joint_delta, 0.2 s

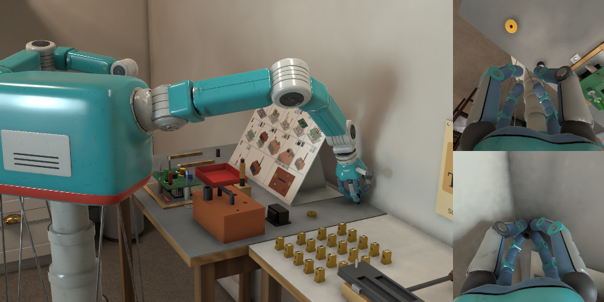R joints 61 108 -102 85 -80 34 84, 334 -746 25, 25 -26 -93, 8 97 -25, 12, tips 0 -12 124, 13 0 124, 0 13 124, -13 0 124. L joints 100 29 -80 102 -81 83 42, 376 3 136, 0 0 -100, 63 -77 0, 25, tips 0 19 123, 20 0 123, 0 -19 123, -19 0 123. Torso joints 392. Base. Camera -1242 -816 638, 92 27 -30, 29 -96 0

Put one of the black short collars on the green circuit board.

R501500500501499501501488t500508495i489500493m500488493r512500493 L500500500500500500500501t500500500i500500500m500500500r501500500 B500500500
